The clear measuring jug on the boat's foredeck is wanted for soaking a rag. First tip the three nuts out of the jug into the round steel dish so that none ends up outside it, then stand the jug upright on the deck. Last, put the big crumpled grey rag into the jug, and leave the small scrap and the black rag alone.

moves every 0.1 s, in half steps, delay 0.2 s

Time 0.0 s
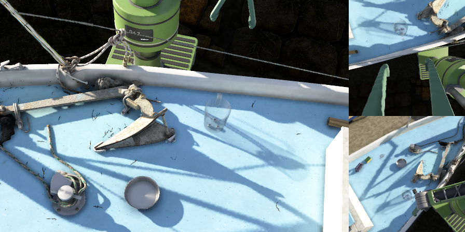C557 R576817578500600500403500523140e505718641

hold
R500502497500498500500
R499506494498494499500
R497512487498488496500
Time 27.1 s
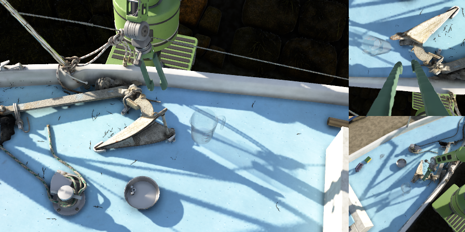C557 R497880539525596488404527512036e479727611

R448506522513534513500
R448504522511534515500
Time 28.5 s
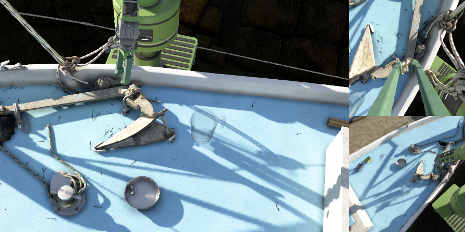C557 R457887556485599504452489587036e476727611

R451532527501532521500
R454530524501532521500
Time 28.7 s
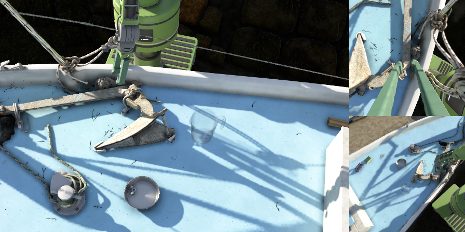C557 R453889558481598507461486591036e475729608

R459526521499528517500
R466522516498522514500
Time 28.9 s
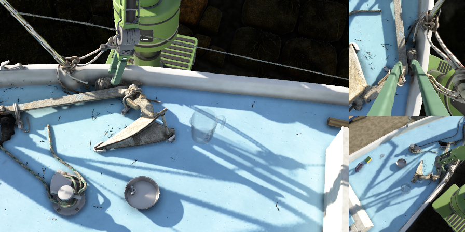C557 R446893562473596511477483596036e475731604

R476516514498516512500
R486510507499510507500
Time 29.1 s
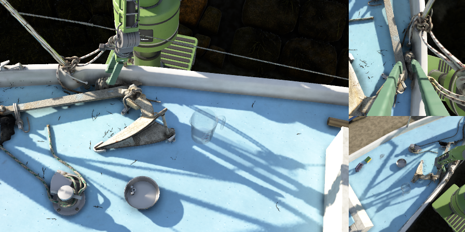C557 R442896564469594513487482598036e474734601

R493504502499504504500
hold
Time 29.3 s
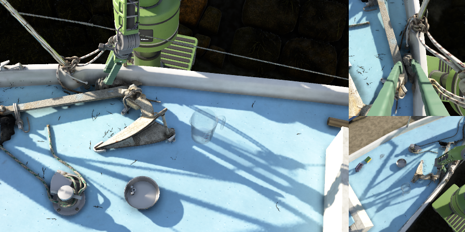C557 R440898565466593515493482598036e473736598

hold
hold
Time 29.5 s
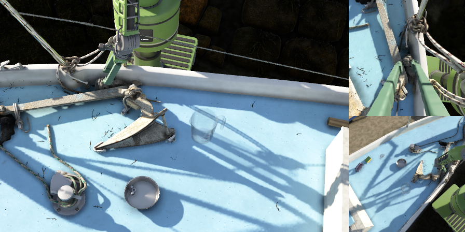C557 R439898565466593515495482598036e473736598

R497512503
R492526506
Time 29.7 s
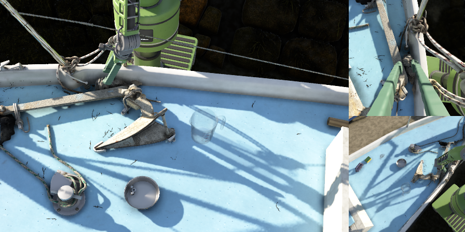C557 R439898565465593515494482598036e473736598

R487544510
R483554512
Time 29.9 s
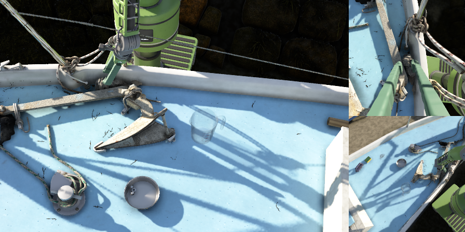C557 R439900566465593515494482598036e473737597

R484554510
R485546508
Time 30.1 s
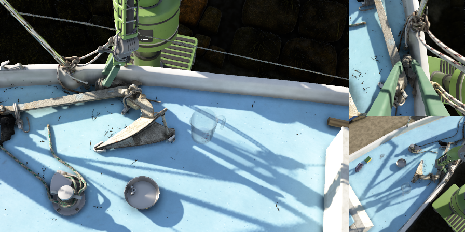C557 R437905567465593515495482598036e472739594

R486538507
R488530505500500500464
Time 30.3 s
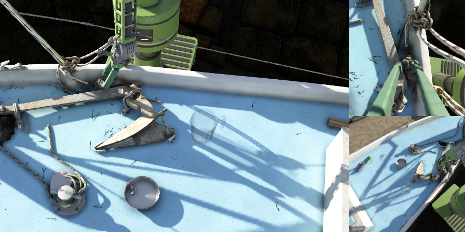C557 R435911568465593515495482598036e470743590

R492522504
R496516502
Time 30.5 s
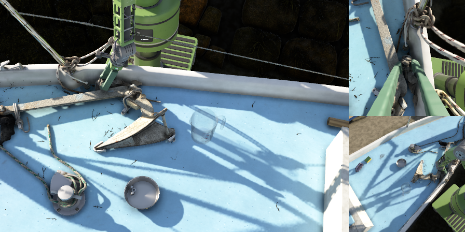C557 R434915569465593515495482598036e468746587

hold
hold
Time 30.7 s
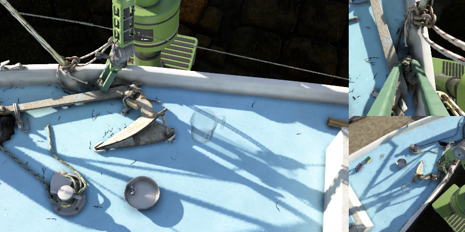C557 R433916568465593514494483598033e467748586

hold
hold
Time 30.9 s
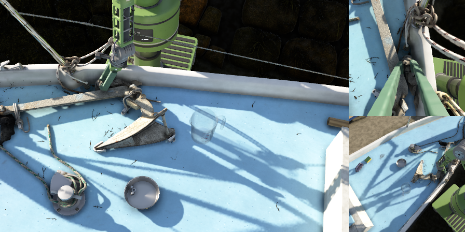C557 R433916568466593514494483598021e467748586

hold
R499502502500500500500
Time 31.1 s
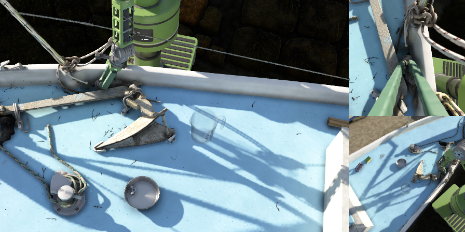C557 R433917569466593515494482598008e467748585

hold
hold
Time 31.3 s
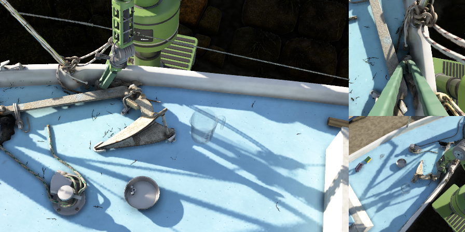C557 R433917569465593515494482598004e467749585

R501498498
R504492498
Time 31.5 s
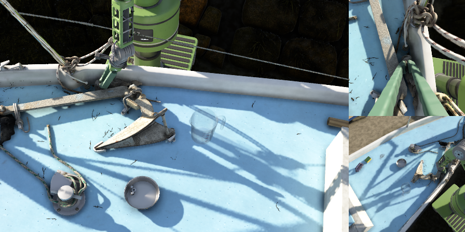C557 R433918569466593515494482598004e467749585

R507480495
R512466492
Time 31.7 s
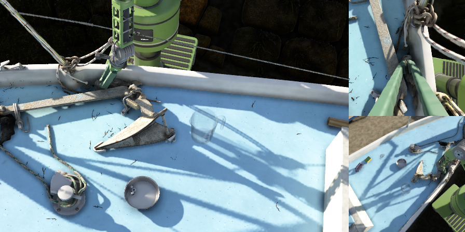C557 R433917569466593515494482598004e467749585

R520448488499500502500
R524432484
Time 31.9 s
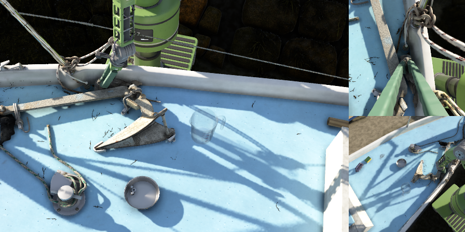C557 R434914568466593515494482598004e468747587

R529420480500498503500
R532416477500498503500
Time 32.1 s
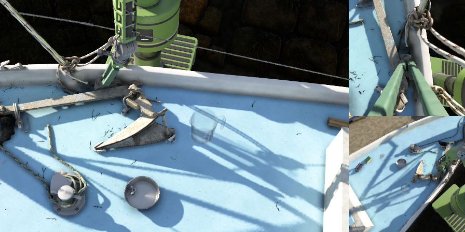C557 R436908567465593514494483598004e470743590

R542418475499498504500
R551426473499498507500
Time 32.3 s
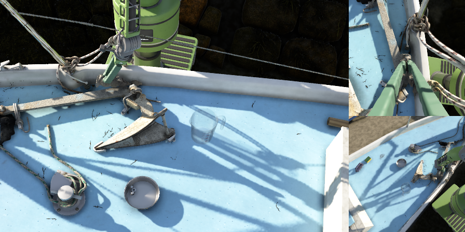C557 R440899564464592513493484598004e474738596

R564436470497496510500
R575448469495494512500
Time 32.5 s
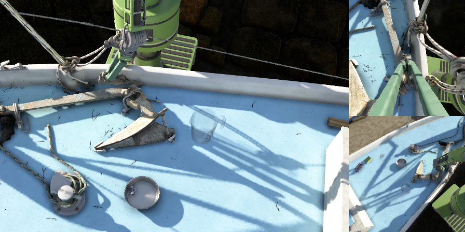C557 R443892562462592512493484598004e477733602

R582454470495494512500
R587458468494494513500
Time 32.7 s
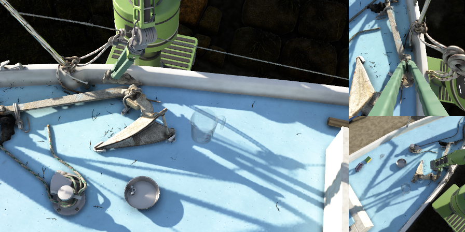C557 R450884559459590510492485599004e483730605

R587460468494492513500
R587462468494492513500
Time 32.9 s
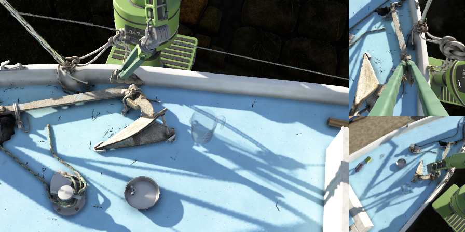C557 R459879555454588507490487599004e489729607

R587460468493494512500
R588460466494494513500
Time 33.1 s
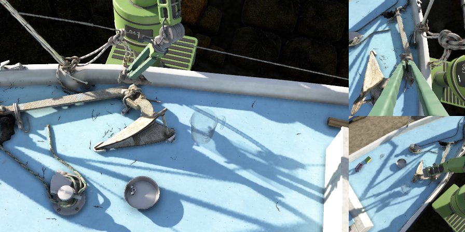C557 R471873551447585503487489599004e496729608

R588460466494492513500
R587462468494492513500
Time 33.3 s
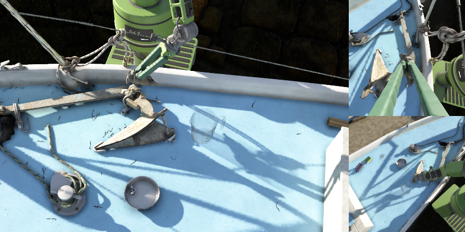C557 R481869547443582499486491599004e502730609

R586464465493492515500
R585468461493492515500
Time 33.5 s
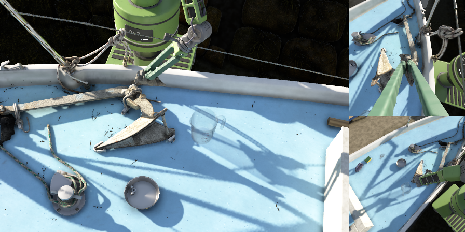C557 R491864544439579496483492598004e508732609

R584476453492492516500
R580486447490490518500
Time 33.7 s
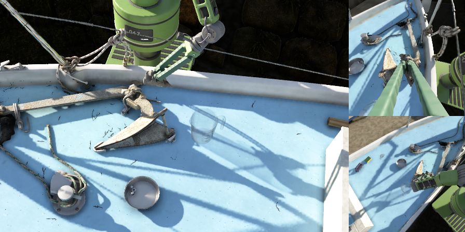C557 R500860540434575492481494598004e514734608

R578494440491488521500
R578500435491488521500
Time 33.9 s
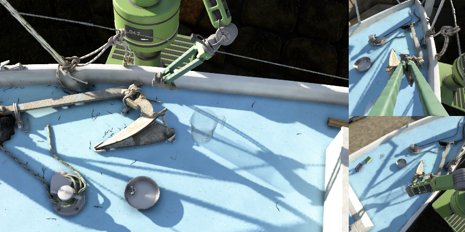C557 R510858534430570488478495598004e521739606

R576502431488488521500
R575504429488486521500
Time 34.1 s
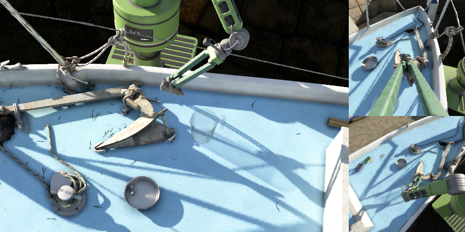C557 R518857528425564483475496597004e529746603

R576504431488486521500
R574502434488486521500
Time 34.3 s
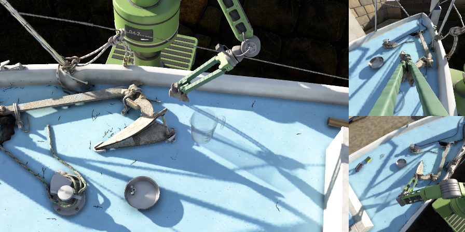C557 R527858520421557478472498596004e536755599

R564502442490486518500
R551502451492488516500
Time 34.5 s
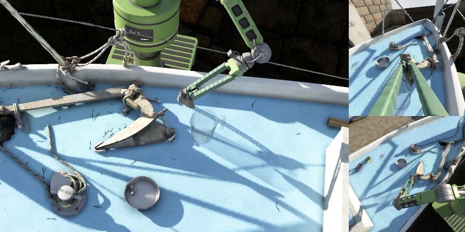C557 R535858513418550473468499595004e544766596

R535502464494492510500
R522502477496494507500
